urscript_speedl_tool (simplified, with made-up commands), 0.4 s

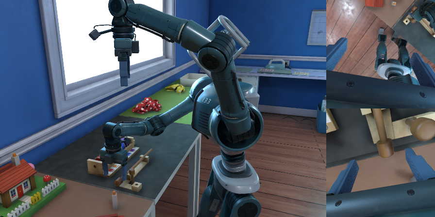R -212 627 1007, 0 100 0, 92 0 -40, 82. L -118 163 815, 0 100 0, -7 0 100, 110. Base. Camera 694, 0 31 95, 100 1 0

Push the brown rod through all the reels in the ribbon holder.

right: speedl(in_tool([0.013, 0.024, 0.061, 0.00, 0.00, -0.02]), a=5)
right: rq_move(152)
left: speedl(in_tool([0.000, 0.000, 0.000, 0.00, 0.00, 0.00]), a=5)
left: rq_move(0)
set_base([0.000, 0.000, 0.000])
